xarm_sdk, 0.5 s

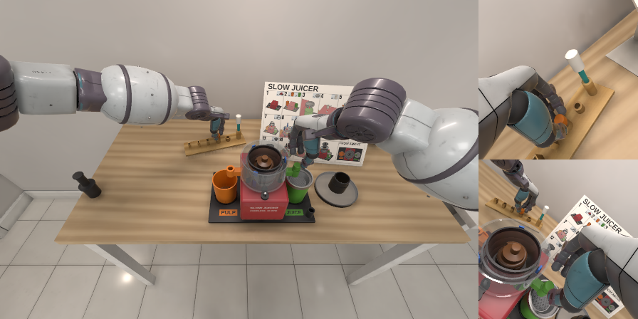R 601 -175 216, -1 1 -100, 98 18 -1, 33, tips 21 31 153, 34 84 154, 9 84 154. L 875 96 60, 0 0 -100, -98 18 0, 12, tips 22 -42 153, 34 -76 155, 9 -72 154. Base. Head 0 48. Camera 204 0 641, 67 0 -74, 0 -100 0
right.set_servo_cartesian([601.2, -175.1, 216.5, -179.5, -0.7, 100.2])
right.set_gripper_position(232)
right.move_thumb(21.3, 31.3, 152.9)
right.move_index(33.6, 84.4, 154.3)
right.move_middle(8.9, 84.1, 154.5)
left.set_servo_cartesian([874.8, 95.5, 59.5, -180.0, 0.1, -100.2])
left.set_gripper_position(85)
left.move_thumb(21.8, -41.8, 152.6)
left.move_index(33.9, -76.0, 154.5)
left.move_middle(8.8, -72.2, 154.2)
base.move(0.0, 0.0, 0.0)
head.move(0.0, 48.0)

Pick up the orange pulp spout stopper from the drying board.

right.set_servo_cartesian([600.5, -175.1, 216.7, -179.6, -0.7, 100.2])
right.set_gripper_position(233)
right.move_thumb(21.4, 31.8, 152.8)
right.move_middle(8.9, 84.6, 153.8)
left.set_servo_cartesian([826.5, 84.2, 138.3, -180.0, 0.2, -100.2])
left.set_gripper_position(0)
left.move_thumb(22.7, -51.8, 149.7)
left.move_index(32.2, -70.7, 152.5)
left.move_middle(8.9, -67.1, 152.2)
base.move(0.1, 0.0, 0.0)
head.move(0.0, 47.9)
